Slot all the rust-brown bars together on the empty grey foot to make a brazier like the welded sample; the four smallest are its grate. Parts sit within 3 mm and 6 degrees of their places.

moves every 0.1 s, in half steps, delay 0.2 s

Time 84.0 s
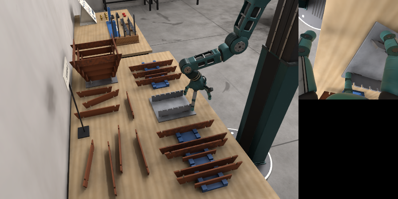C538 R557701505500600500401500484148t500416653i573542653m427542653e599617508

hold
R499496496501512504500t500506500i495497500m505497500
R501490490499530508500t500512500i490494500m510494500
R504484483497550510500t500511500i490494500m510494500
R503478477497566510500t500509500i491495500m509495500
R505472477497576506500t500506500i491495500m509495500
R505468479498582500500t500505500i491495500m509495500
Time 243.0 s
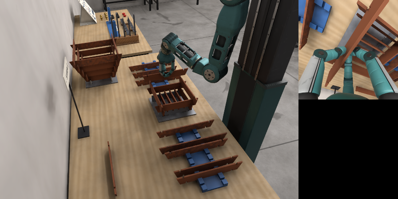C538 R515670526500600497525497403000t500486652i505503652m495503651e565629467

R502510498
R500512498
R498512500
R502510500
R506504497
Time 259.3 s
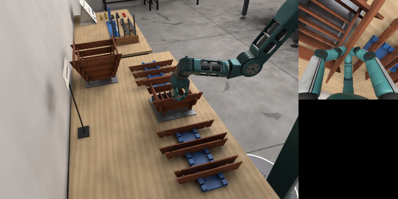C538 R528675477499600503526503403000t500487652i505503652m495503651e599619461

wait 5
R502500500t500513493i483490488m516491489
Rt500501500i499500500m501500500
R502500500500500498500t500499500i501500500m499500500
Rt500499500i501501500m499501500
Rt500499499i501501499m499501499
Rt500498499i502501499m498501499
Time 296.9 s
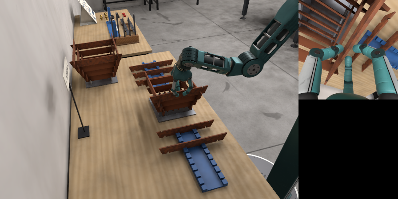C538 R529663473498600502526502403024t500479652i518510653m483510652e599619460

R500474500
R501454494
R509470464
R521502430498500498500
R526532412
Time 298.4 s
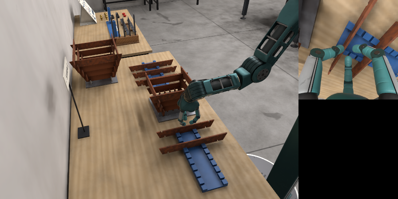C538 R536689448500600500526500403023t500480652i517510652m483510653e602620451

hold
R500514500
R500526500
R500530500
R500530500
R500526500
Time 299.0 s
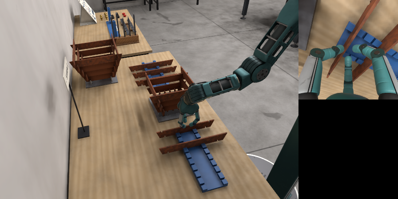C538 R536693448500600500526500403023t500480652i517510652m483510653e602620451

R500520500t500502500i498499500m503499500
R500512500t500505500i496497500m504497500
R500506502
Rt500505500i495497500m505497500
Rt500505500i495497500m505497500
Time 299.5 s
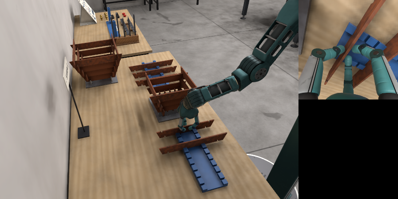C538 R536698448500600500526500403017t500483652i515509653m485508653e600619450

Rt500505500i495497500m505497500
Rt500499500i495497500m503498500
Ri494497499m500500499
Ri494496499
Rt500509497i492495495m509495495
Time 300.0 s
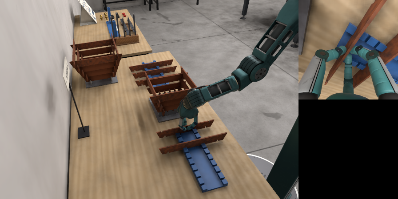C538 R536698448500600500526500403009t500485653i510506654m490506653e600619450

Rt500519491i481489486m521488487
R500500500t500527484i472484475m529483477
Rt500528482i471483473m528484476
R500494500m528484476
R500470500
R498440500
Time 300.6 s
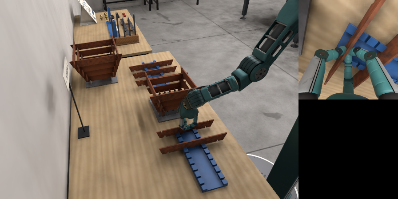C538 R536699448500600500526500403001t500487653i505503652m494503650e600619450

R496410503
R497388508
R493378519
R486380530
R478386545502500500500
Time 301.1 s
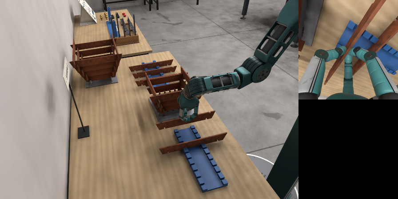C538 R535681449500600500526500403001t500487653i505503651m495503650e603621452

R472396560
R468410577
R466422592
R465438600502500500500
R466450606
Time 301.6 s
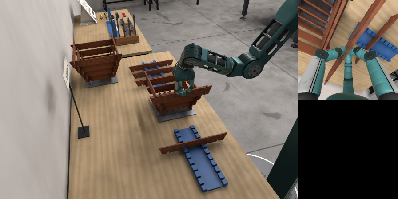C538 R529652463500600500526500403001t500487653i505503651m495503650e595617456

R467466612
R470480615502500502500
R474496617
R478510618502500502500
R482520616
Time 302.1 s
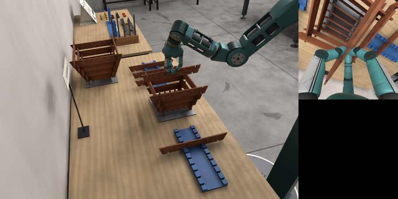C538 R520642493500600501526501403001t500487653i505503651m495503650e585610469

R483528609502500502500
R487530595
R492532574
R496532547503500504500
R499530522
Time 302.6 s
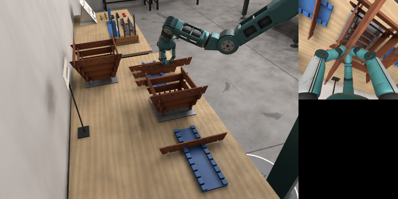C538 R514648523501600501526501403001t500487653i505503651m495503650e580602484

R499516504
R500502498
hold
hold
R500502498502500502500
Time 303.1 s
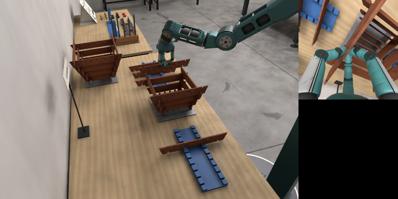C538 R514655530499600502526502403001t500487653i505503651m495503650e580601487

R500508498
R502510498
R500508500
R498510500
R498512502
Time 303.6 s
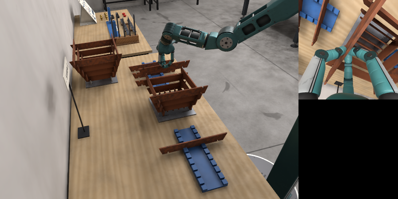C538 R514657530499600503526503403001t500487653i505503651m495503650e580602487

R504508499
R510500497
R506500499
R499500504
R498502500
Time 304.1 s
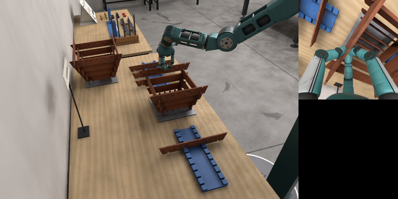C538 R514661530498600503526503403001t500487653i505503651m495503650e581602487

R499500494
R499504496
R500506500
R502502500
hold
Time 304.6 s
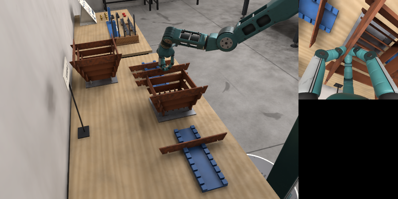C538 R514662530499600503526503403000t500487653i505503651m495503650e580602487

hold
R500502500t500521488i478487482m522487483
Rt500507497i492495495m508495495
Rt500499500i501500500m499500500
Rt500499500
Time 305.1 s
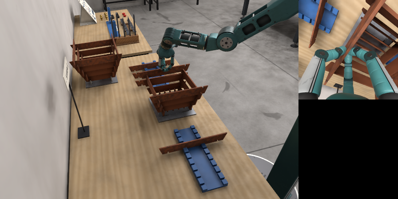C538 R514663530498600503526503403001t500486653i505503651m495503650e580602487

Rt500499500i501501500m499501500
Rt500499499i501501499m498501499
Rt500495499i506503500m494504500
Rt500493499i508505500m490506501
Rt500495500i508505501
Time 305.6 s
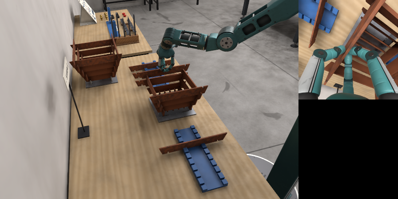C538 R514663530498600503526503403007t500483653i508505652m492505651e580602487

Rt500499500m495503502
Rt500503500
hold
hold
hold
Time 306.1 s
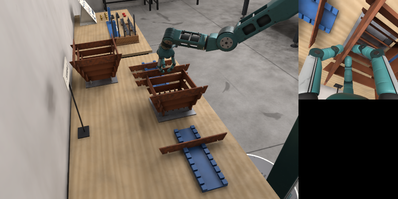C538 R514663530498600503526503403023t500479652i517510652m483510653e580602487

R500474500
R500450500
R500448500
R502458500
R502474500
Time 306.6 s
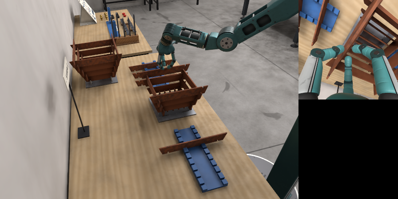C538 R514656530498600503526504403023t500481652i517510653m483510653e581602487

hold
hold
hold
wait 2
B500500496
B502500483
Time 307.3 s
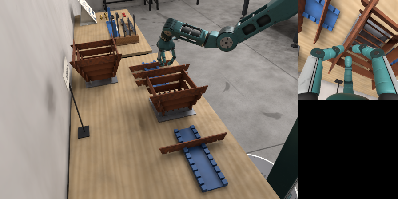C538 R514652530498600503526503403023t500481652i517510653m483510653e580602487

B504500465
R501500504 B506500450
B507500441
R503500506 B507500437
B506500439
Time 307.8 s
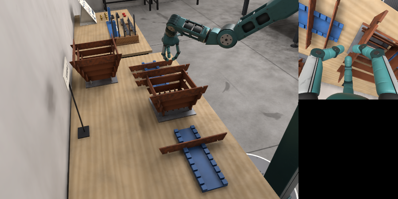C538 R523652547499600503514504401023t500481652i517510653m483510653e583601495

B506500446
B505500460
R497500496 B503500477
B503500493
R495500497 B508500501
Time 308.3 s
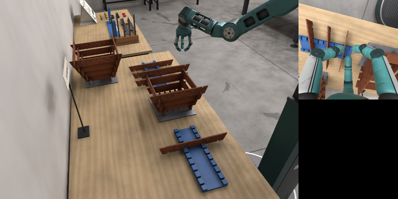C538 R544652573499600503495503400023t500481652i517510653m483510653e593601511

B519500502
B530500501
B539500500
B548500500
B555500500
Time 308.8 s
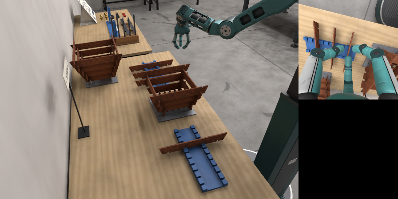C538 R539651584499600504495504400023t500481652i517510653m483510653e589601523

B560500500
B564500499
B566500499
B566500500
B564500500
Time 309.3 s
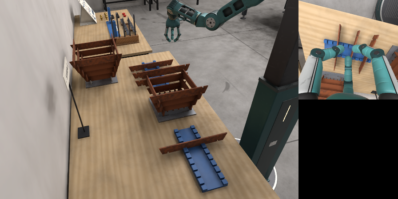C538 R528652612499600504494504400023t500481652i517510653m483510653e580601547

B561500500
B556500500
B549500500
B540500500
B531500500
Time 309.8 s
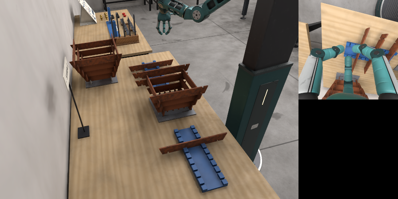C538 R516652644500600503494503400023t500481652i517510653m483510653e567601579

B522500500
B511500500
hold
hold
R498506472500498500500 B500500500
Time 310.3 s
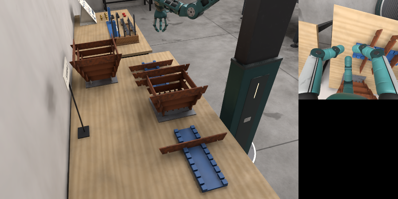C538 R512652656500600503494503400023t500481652i517510653m483510653e562601594

R491522453500494500500
R485536433498490500500
R482540416498488500500
R482544402498488498500
R481544396500486498500
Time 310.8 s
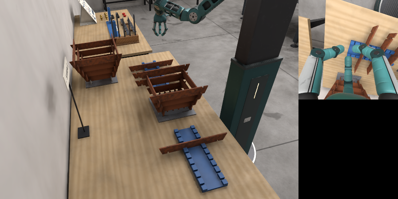C538 R510657644499600503500503400023t500481652i517510653m483510653e563606588

R479544396500486500500
R480546398498486500500
R480548398496486501500
R480548398496488501500
R482546400498488500500
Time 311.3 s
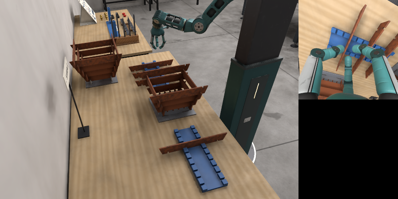C538 R504670615500600502513502401023t500481652i517510653m483510653e567615572

R483546405498488500500
R485546419498490498500
R487542437498492500500
R492540461498494500500
R498536482
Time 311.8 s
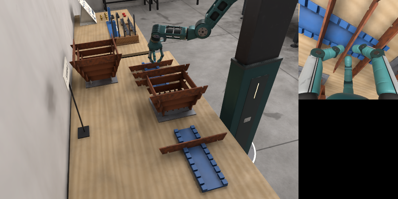C538 R500682590500600501523501403023t500481652i517510653m483510653e568618561

R499520494
hold
R500500500
hold
R500502502
R498514502500498500500
R499528504
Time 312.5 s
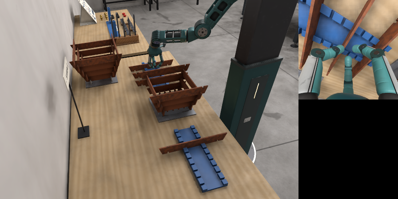C538 R499689586500600500525500403023t500481652i517510653m483510653e567618559

R501532504
R502530502
R500526500
R500520498t500503500i497499500m503498500
R500512500t500505500i496497500m505497500
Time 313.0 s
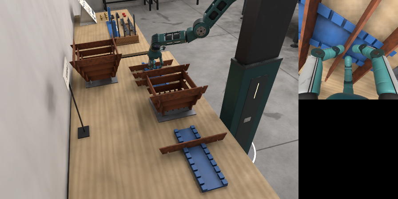C538 R499695587500600500526500403023t500481652i517510653m483510653e565616560

R500506500
Rt500505500i495497500m505497500
Rt500499500i495497500m505497500
R500500500i495497500m505497500
Ri495497499m506497499
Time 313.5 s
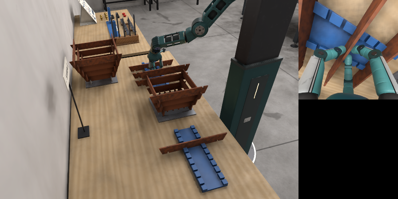C538 R499698587500600500526500403013t500485653i513507653m488507653e564615560

Ri495497500m506497500
Rt500502499i498499499m502499499
Rt500511495i487493492m513492491
Rt500521489i476486481m524486480
Rt500526484i470483473m530483472
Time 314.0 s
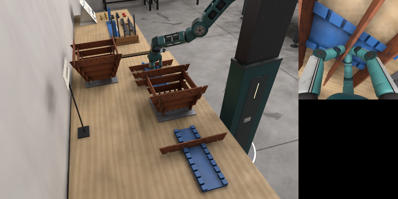C538 R499698587500600500526500403006t500483653i507504653m493504654e564615560

hold
hold
Rm529483474
hold
R500496500
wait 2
R500468500
R497436496502498500500
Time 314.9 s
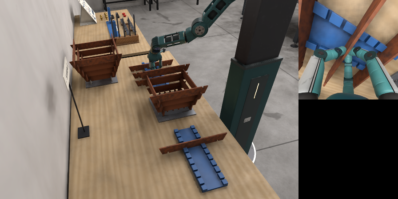C538 R499699587500600500526500403000t500487651i505503651m495503651e564615560

R487412478502486502500
R478398455500474500500
R471396437500466500500
R466400428500460500500
R469408422500458500500
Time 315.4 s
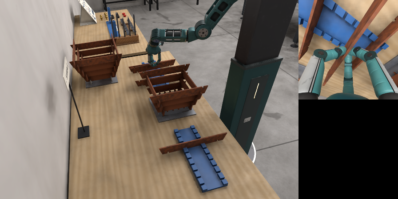C538 R496682582500600501535501406000t500487651i505503651m495503651e568618558

R471410419500456500500
R474414415500456500500
R477420410500456502500
R482430403500452502500
R486438397500450500500
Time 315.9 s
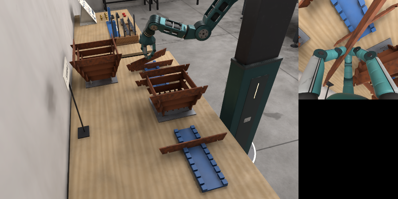C538 R488657560499600501569501428000t500487651i505503651m495503651e565616550

R491450394500450500500
R497462391498450500500
R503476389498450502500
R511486387500448502500
R519498388500448500500
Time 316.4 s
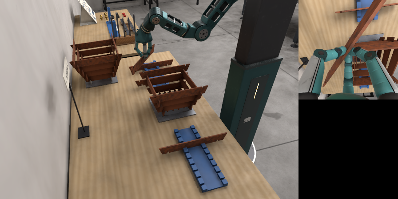C538 R485643532499600501594502467000t500487651i505503651m495503651e561612540

R521502392498452500500
R523508406498458502500
R523512422498464502500
R519522449498476500500
R511526474498486500500
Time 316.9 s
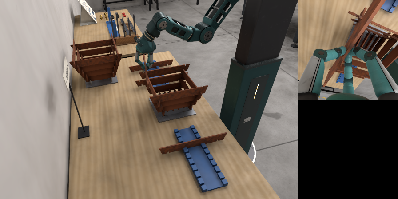C538 R489643502497600501599503513000t500487651i505503651m495503651e563612531

R505516493
R502502500
R500496500
hold
R502496500
